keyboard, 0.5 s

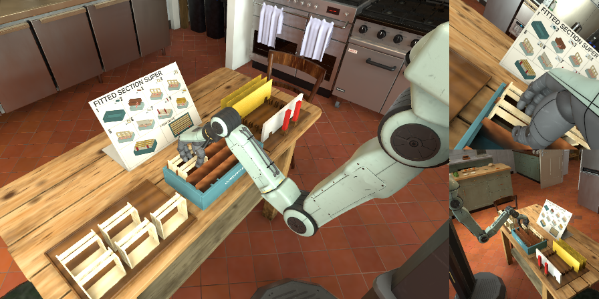R -95 741 719, -3 100 0, -76 -2 65, 31, tips 19 31 148, 31 81 150, 8 81 150, -13 51 69. Base. Camera 871, 2 69 72, 100 -2 0

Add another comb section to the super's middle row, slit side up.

> a2 r10 s1 z9 thumb 1 -5 0 index 0 6 0 middle 0 6 0 ring 0 -2 6
